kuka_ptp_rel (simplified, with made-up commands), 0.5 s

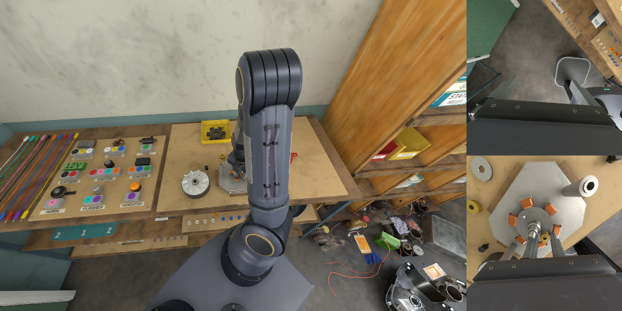R joints -17 23 -53 129 2 26 44, 298 -349 84, 0 0 -100, -98 -21 0, 25. L joints 21 -3 -6 94 -18 80 -25, 326 441 326, 0 0 -100, 0 -100 0, 110. Torso joints 582. Base. Head -43 52. Camera 27 -50 739, 45 -42 -79, -68 -73 0

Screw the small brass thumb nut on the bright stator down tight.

R: PTP_REL {A1 1.20, A2 -5.15, A3 3.09, A4 -0.74, A5 -9.22, A6 3.90, A7 -16.22}
R: GRIP(0.0)
